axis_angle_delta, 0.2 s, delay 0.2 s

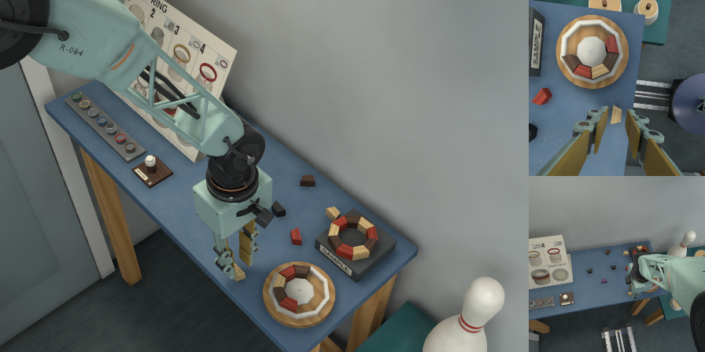R 690 -42 64, 0 0 -100, -100 2 0, 34. Base. Camera 279 -566 1069, 45 49 -75, 74 -68 0

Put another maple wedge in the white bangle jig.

position: 0.0 0.0 -1.2; rotation: 0.67 0.73 -0.15 0.3
base: 0.0 0.0 0.0
